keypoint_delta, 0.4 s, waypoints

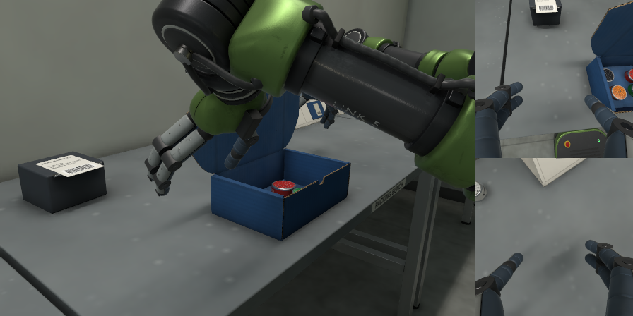R 197 232 1067, -14 90 41, 95 0 32, 96, tips 0 -57 145, 12 56 147, -12 56 147. L -49 165 478, -37 82 44, 76 0 65, 96, tips 0 57 146, 12 -55 146, -12 -56 146. Base. Camera 317, 0 30 95, 100 -1 0

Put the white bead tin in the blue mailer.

R500501501495499498503499501t500500500i500500500m500501500 L500500501503501502496501497t500500500i500500500m500500500 B558481534
